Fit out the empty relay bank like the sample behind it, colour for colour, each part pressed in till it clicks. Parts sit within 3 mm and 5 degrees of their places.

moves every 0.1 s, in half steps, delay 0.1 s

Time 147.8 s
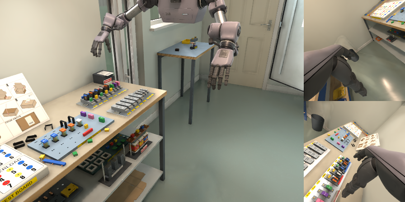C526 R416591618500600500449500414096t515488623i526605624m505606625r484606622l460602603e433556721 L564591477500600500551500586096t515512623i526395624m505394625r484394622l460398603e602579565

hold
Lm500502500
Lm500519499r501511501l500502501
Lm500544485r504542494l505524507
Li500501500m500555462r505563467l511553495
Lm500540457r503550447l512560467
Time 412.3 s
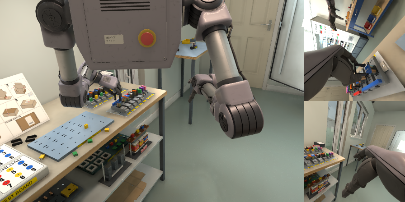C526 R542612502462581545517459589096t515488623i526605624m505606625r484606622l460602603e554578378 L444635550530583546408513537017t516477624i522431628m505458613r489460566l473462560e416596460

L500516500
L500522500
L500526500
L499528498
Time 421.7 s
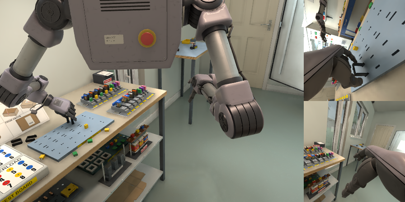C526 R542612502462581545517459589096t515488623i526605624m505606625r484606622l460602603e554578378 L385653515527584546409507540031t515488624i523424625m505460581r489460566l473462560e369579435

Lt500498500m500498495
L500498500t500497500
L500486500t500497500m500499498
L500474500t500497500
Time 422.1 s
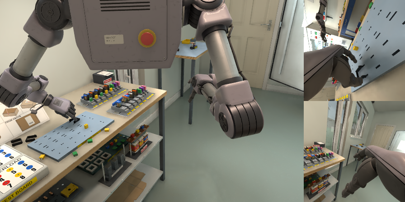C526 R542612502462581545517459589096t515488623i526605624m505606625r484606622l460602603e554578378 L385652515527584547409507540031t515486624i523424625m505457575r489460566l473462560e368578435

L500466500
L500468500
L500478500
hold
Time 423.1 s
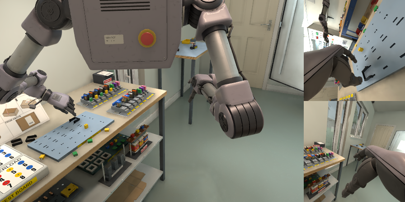C526 R542612502462581545517459589096t515488623i526605624m505606625r484606622l460602603e554578378 L385645515527584547409507540032t515486625i523420627m505457578r489460566l473462560e364574433

Lt500524498i502478498m500445543
Li501485497m500445526
Lm500465507
Lm500485500
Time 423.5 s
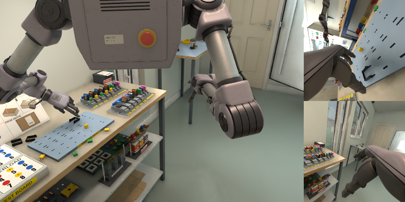C526 R542612502462581545517459589096t515488623i526605624m505606625r484606622l460602603e554578378 L385645515527584547409507540092t515510624i526397625m505409625r489460566l473462560e364574433

hold
hold
L498480504491494505500t500495501i500502501m500502500
L495462509482484510500t500491501i499505501m500506500
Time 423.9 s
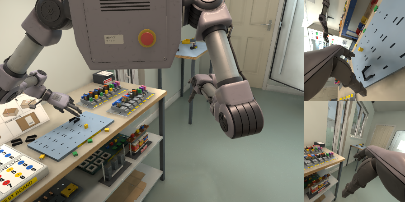C526 R542612502462581545517459589096t515488623i526605624m505606625r484606622l460602603e554578378 L385645515527585546408507539096t515512623i526394624m505394625r489460566l473462560e363573432

L492456515469474516500t500489501i499508501m500509500
L490462516460464521500t500489500i499509500m500511500
L493472519460458523500t500489500i500506499m500511500
L491478521458454525500t500489500m500511500
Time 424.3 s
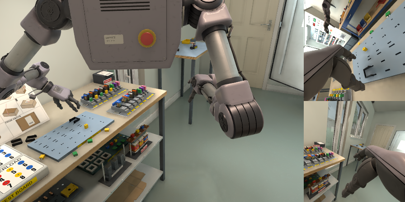C526 R542612502462581545517458589096t515488623i526605624m505606625r484606622l460602603e554578378 L382637517507596528402502518077t515498624i525407627m505406625r489460566l473462560e362572434

L490484519461454525500t500489500i500504499m500511500
L488486520462452524500t500489500i499507499m500511500
L490488519464450525500t500491500i499509500m500511500
L488490520467448525500t500497500i499510500m500505500
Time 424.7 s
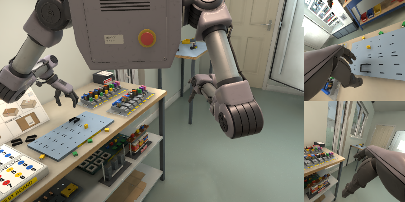C526 R542612502462581545517458589096t515488623i526605624m505606625r484606622l460602603e554578378 L379634520487599503401488490056t515486624i524412625m505418625r489460566l473462560e367577440

L488494520471448527500t500498500i499510500m500505500
L487494519472448529500t500497500i500502500
L487496519473446527500t502478495i499508499m500512497r500499498l500500498
L487496519475446529500t500499500i500503500m500501500r500500501l500500501
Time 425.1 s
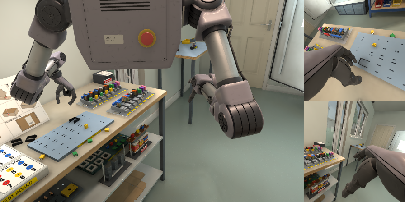C526 R542612502462581545517458589096t515488623i526605624m505606625r484606622l460602603e554578378 L376632523474593474415465460042t515481624i523423625m505426625r489460566l473462560e378584450

L486498517479446531500r500500501l500500501
L486498517482446531500l500500501
L483500517483444533500m500498500
L484500518487444534500
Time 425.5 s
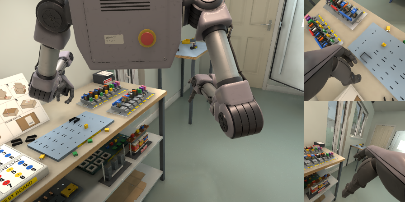C526 R542612502462581545517458589096t515488623i526605624m505606625r484606622l460602603e554578378 L372631526472579445451439438038t515479624i523426625m505427625r489460566l473462560e390587463

L484500518490446535500
L483500514491446536500
L482500515495446538500
L482500515498448538500
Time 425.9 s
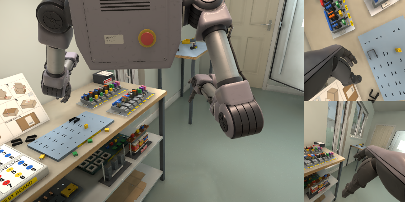C526 R542612502462581545517458589096t515488623i526605624m505606625r484606622l460602603e554578378 L370630529478569431489428431039t515480624i523426625m505427625r489460566l473462560e396587469

L483502514502450540500
L482502513503450541500
L482502513508452543500
L482500513510454544500
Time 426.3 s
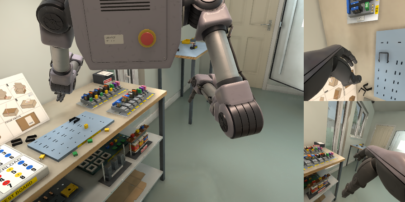C526 R542612502462581545517458589096t515488623i526605624m505606625r484606622l460602603e554578378 L366630532488564424540434437039t515480624i523426625m505427625r489460566l473462560e403585477

L485500513514454545500
L483502511516456544500
L483502511520458546500
L483502511523460546500
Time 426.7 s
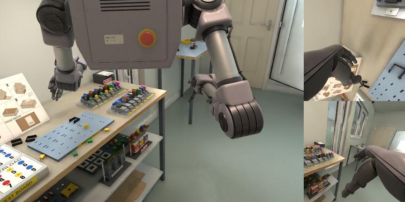C526 R542612502462581545517458589096t515488623i526605624m505606625r484606622l460602603e554578378 L362630534492569428577459452039t515480624i523426625m505427625r489460566l473462560e407585480

L488504510526464546500
L488504510527466548500
L489508509527470545500
L491510508525478536500
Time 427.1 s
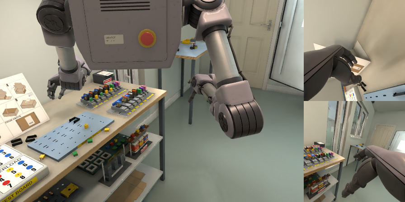C526 R542612502462581545517459589096t515488623i526605624m505606625r484606622l460602603e554578378 L359631537484578439595496470039t515480624i523426625m505427625r489460566l473462560e411585481

L495508504516488523500
L497504500
hold
hold
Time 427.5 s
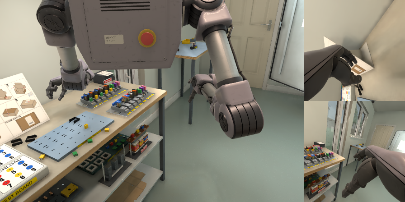C526 R542612502462581545517459589096t515488623i526605624m505606625r484606622l460602603e554578378 L358633538478581445597512478039t515480624i523426625m505427625r489460566l473462560e412585481

B501499499
B502493496
B504482490
B506469482
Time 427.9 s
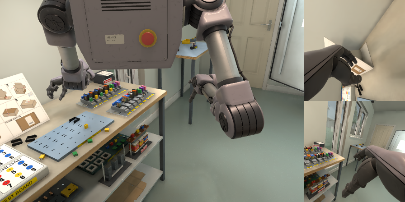C526 R546612502462581545519459589096t515488623i526605624m505606625r484606622l460602603e557578378 L362632540477580445597512477039t515480624i523426625m505427625r489460566l473462560e416585482

B508457475
B510447469
B511441465
B511437463
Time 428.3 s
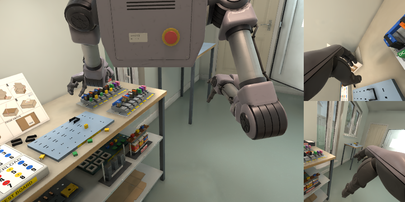C526 R574612500467581549526458587096t515488623i526605624m505606625r484606622l460602603e573578375 L394632554473581447594512469039t515480624i523426625m505427625r489460566l473462560e442585491

B512436462
B512436463
B511442466
B509450470
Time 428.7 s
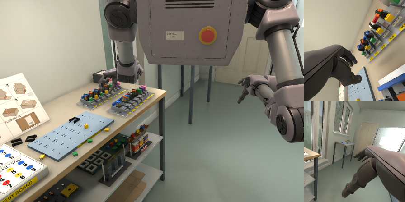C526 R604612495471581552534458584096t515488623i526605624m505606625r484606622l460602603e589578371 L430632565468581450591512460039t515480624i523426625m505427625r489460566l473462560e468585498

B507461476
B505472483
B503484491
hold
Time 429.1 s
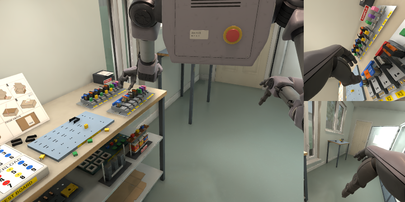C526 R625612489475581553540458582096t515488623i526605624m505606625r484606622l460602603e604578366 L456633571464581453588512454039t515480624i523426625m505427625r489460566l473462560e493585502

hold
hold
hold
hold
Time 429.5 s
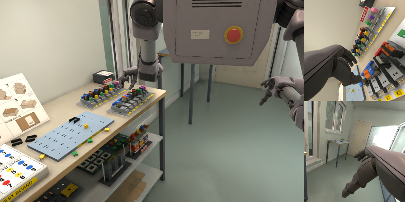C526 R624612489475581553540459582096t515488623i526605624m505606625r484606622l460602603e604578366 L455633571464581453588512454039t515480624i523426625m505427625r489460566l473462560e492585502

hold
hold
L503522497498500501500
L502546493500500503500
L494562484500500503500
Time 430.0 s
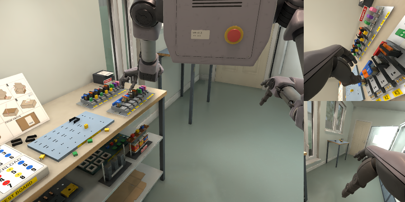C526 R624612489475581553540458582096t515488623i526605624m505606625r484606622l460602603e604578366 L455635571464580452588512454039t515480624i523426625m505427625r489460566l473462560e493585502

L485564476
L482550476
L487532482500500500500
L492516491
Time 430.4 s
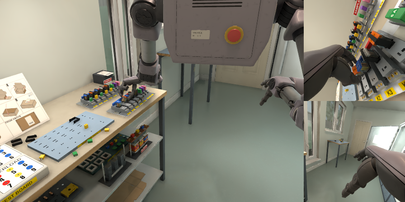C526 R624612489475581553540459582096t515488623i526605624m505606625r484606622l460602603e604578366 L452647566463580452588513454039t515480624i523426625m505427625r489460566l473462560e493587500

L497508497
L499502498
hold
hold
hold
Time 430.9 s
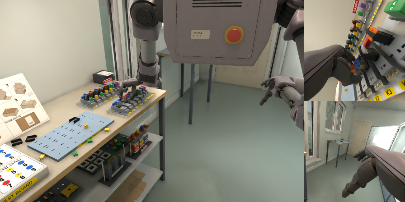C526 R624612489475581553540459582096t515488623i526605624m505606625r484606622l460602603e604578366 L452648565463580452588513454039t515480624i523426625m505427625r489460566l473462560e492587499

hold
L497500500
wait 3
Lt500497500i500502500m500501500
Lt500494500i500505500m500505500
hold
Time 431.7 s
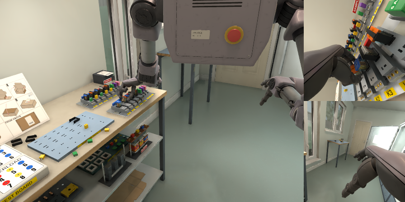C526 R624612489475581553540459582096t515488623i526605624m505606625r484606622l460602603e604578366 L452648565463580452588513454034t515477624i523428625m505428625r489460566l473462560e492587499

Lt500495500i500505500m500505500
Lt500496500i500505500m500505500
Lt500496500i500505500m500505500
Lt500499500i500501500m500501500
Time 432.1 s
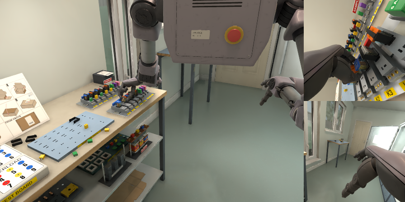C526 R624612489475581553540459582096t515488623i526605624m505606625r484606622l460602603e604578366 L452648565463580452588513454025t515474625i522433626m505434625r489460566l473462560e492587499

Lt501485496i499507498m500505498r500500498l500500499
Lt503470489i499513496m500512495r500500497l500500497
Lt505461482i498519493m500518492r500500497
Lt505463483r500500497l500500497
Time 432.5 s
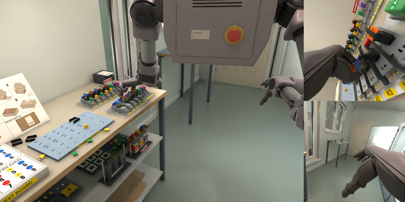C526 R624612489475581553540459582096t515488623i526605624m505606625r484606622l460602603e604578366 L452648565463580452588513454022t514471624i522434625m505434625r489460564l473462557e492587499

Lt505463483i498521492m500520491r500500497l500500498
Lr500500497l500500498
Lr500500497l500500498
hold
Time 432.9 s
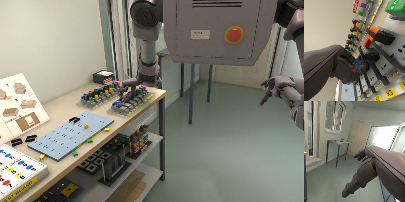C526 R624612489475581553540459582096t515488623i526605624m505606625r484606622l460602603e604578366 L452648565463580452588513454022t514471624i522434625m505434625r489460559l473462554e492587499

Lm500519491r500499497l500499498
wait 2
L500498500t506463483r500499499l500499498
L499488496508500494500
L495478491517502486500
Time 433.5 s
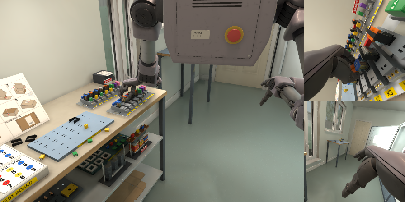C526 R624612489475581553540458582096t515488623i526605624m505606625r484606622l460602603e604578366 L452648565463580452588513454022t514471624i522434625m505434625r488458557l473461552e492587499

L490480482530502477500
L488488479540502469500
L489494478543504464500
L490496482543504464500
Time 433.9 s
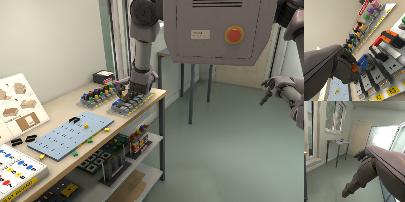C526 R624612489475581553540459582096t515488623i526605624m505606625r484606622l460602603e604578366 L450645562482596477589506455022t514471624i522434625m505434625r488458556l472461551e479595480

L493496485538504471500
L494496490530502477500
L496498493518502485500
L497498497509500492500
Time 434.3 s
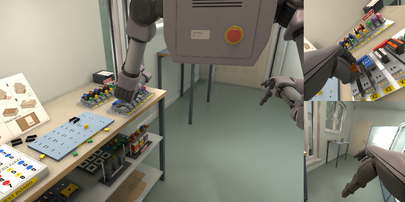C526 R624612489475581553540459582096t515488623i526605624m505606625r484606622l460602603e604578366 L450645560498600499589501454022t514471624i522434625m505434625r488458556l472461551e467595467

hold
hold
hold
L498506501507502499500
L498510501513502500500
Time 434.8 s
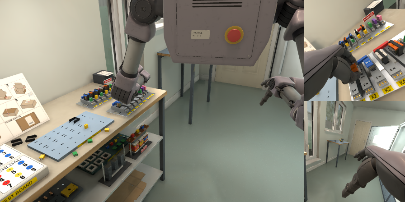C526 R624612489475581553540459582096t515488623i526605624m505606625r484606622l460602603e604578366 L450645560500600501589501454022t514471624i522434625m505434625r488458556l472461551e466595465

L500510500513502500500
L503506500507500499500
L500504500504500499500
L499504498
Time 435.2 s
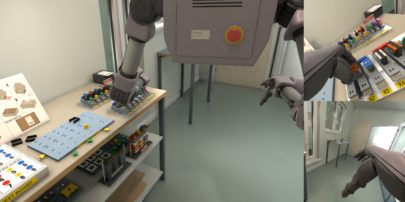C526 R624612489475581553540459582096t515488623i526605624m505606625r484606622l460602603e604578366 L450647561500600508588504453022t514471624i522434625m505434625r488458556l472461551e466595463

L500508497
L502512499
L502518496
L502522493
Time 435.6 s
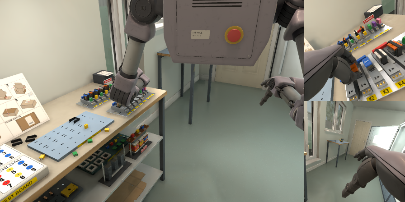C526 R624612489475581553540458582096t515488623i526605624m505606625r484606622l460602603e604578366 L450647561500600509588504453022t514471624i522434625m505434625r488458556l472461551e466595462

L504526492
L505530491
L505532491
hold
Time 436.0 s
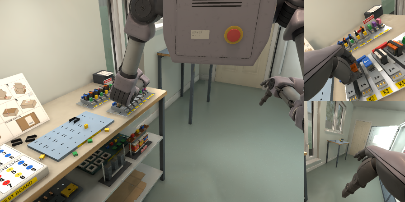C526 R624612489475581553540458582096t515488623i526605624m505606625r484606622l460602603e604578366 L449648561500600510588505453021t514471624i522435625m505434624r488458556l472461551e466595462

hold
L503516495
L502504496
L502498499
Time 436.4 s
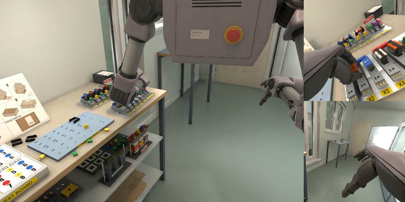C526 R624612489475581553540458582096t515488623i526605624m505606625r484606622l460602603e604578366 L450648561500600509588504453021t514471624i522435625m505434625r488458556l472461551e466595462

L500494500
L498492501
L500492500
L500494500
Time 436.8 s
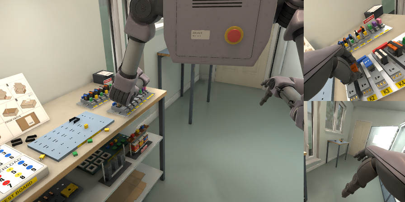C526 R624612489475581553540459582096t515488623i526605624m505606625r484606622l460602603e604578366 L449647560500600509588504453022t515471624i522435625m505435625r488458556l472461551e465595462

hold
hold
hold
L500502500
L497504500502502499500
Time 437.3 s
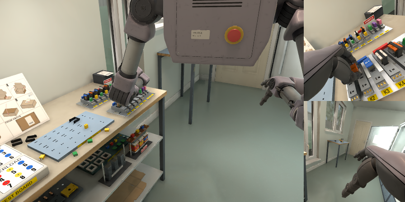C526 R624612489475581553540459582096t515488623i526605624m505606625r484606622l460602603e604578366 L449646560500600509588504453022t515471624i522435625m505435625r488458556l472461551e465595462

hold
hold
L500502500
L502506499
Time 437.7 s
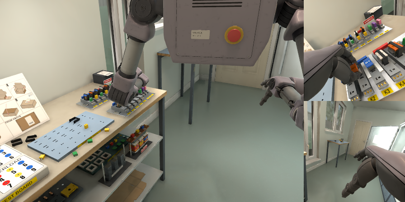C526 R624612489475581553540458582096t515488623i526605624m505606625r484606622l460602603e604578366 L449647560501600509588504452022t515471624i522435625m505435625r488458556l472461551e464595462

L500510497
L502512496
L502516496
L500520494
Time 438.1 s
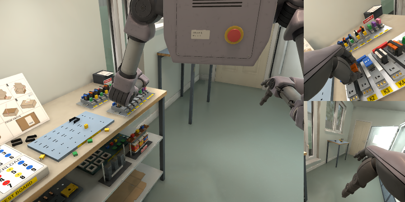C526 R624612489475581553540458582096t515488623i526605624m505606625r484606622l460602603e604578366 L449648560501600510588504452022t515471624i522435625m505435624r488458556l472461551e465595462

L502524493
L502528490
hold
hold
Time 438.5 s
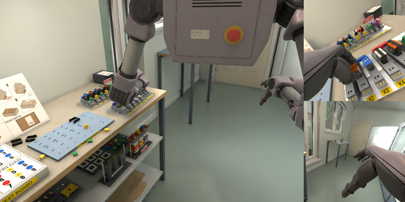C526 R624612489475581553540458582096t515488623i526605624m505606625r484606622l460602603e604578366 L450649560501599510588504452021t515471624i522435625m505435624r488458556l472461551e466595461

hold
L501528489t506456477i498523491m500521491r500499499l500499500
L500532487t507454475i498524490m500522490
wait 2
L501516492t505464484i498519494m500517493
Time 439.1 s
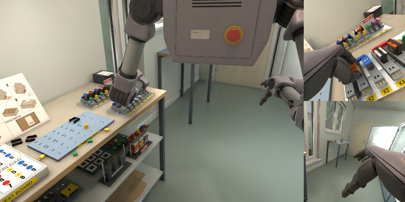C526 R624612489475581553540458582096t515488623i526605624m505606625r484606622l460602603e604578366 L449649560501599510588504452021t515471624i522435625m505435624r488457555l472460551e466595461

L499508496t501487496i499507498m500506498
L499502498t500501500i500500499m500501500
L498498501i500499500m500500499
Lm500499500
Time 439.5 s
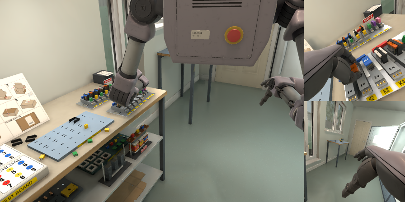C526 R624612489475581553540458582096t515488623i526605624m505606625r484606622l460602603e604578366 L449649560501600509588504452025t515473624i522433625m505434625r488457555l472460551e465595462

L500498500t500500499i500499500
Lt500502500i500498500m500498500
Lt500506500i501495500m500494500r500501503l500501502
Lr500501505l500501504
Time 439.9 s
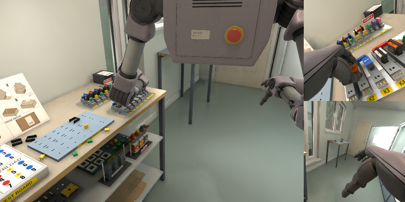C526 R624612489475581553540459582096t515488623i526605624m505606625r484606622l460602603e604578366 L449649560501600509588504452031t515476624i523430625m505430625r488457556l472460552e465595462

L500496500t500503500i500498500m500497500r500501506l500501504
L500486500m500501500r500501506l500501505
L500476500t500499500r500501505l500501504
L500468500r500501504l500501503
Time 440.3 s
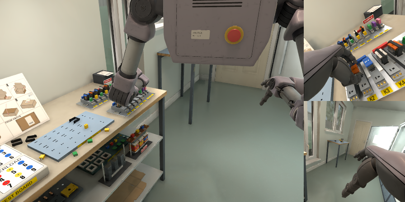C526 R624612489475581553540459582096t515488623i526605624m505606625r484606622l460602603e604578366 L449646560501600509588504452036t515479624i523428625m505428625r489459564l473462558e464595462

L500470500l500501502
L500482500
L500492500
hold
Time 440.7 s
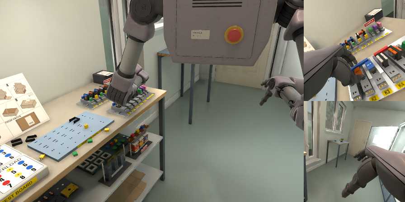C526 R624612489475581553540459582096t515488623i526605624m505606625r484606622l460602603e604578366 L449642560501600509588504452035t515478624i523428625m505429625r489460566l473463559e463594462

hold
Lm500500501
Lt500503501i500495501m500504499
Lt500514502i501485502m500516487
Lt500525501i502474501m500526469
Lt500528498i502474498m500522460
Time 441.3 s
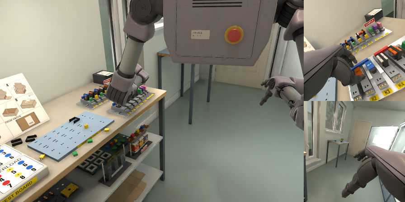C526 R624612489475581553540459582096t515488623i526605624m505606625r484606622l460602603e604578366 L449642560501600509588504452043t515487626i524417627m505441616r489460566l473463559e463594462

Lt501520497i502483497m500510469
Lm500502481
Lt500504499
Lm500500496
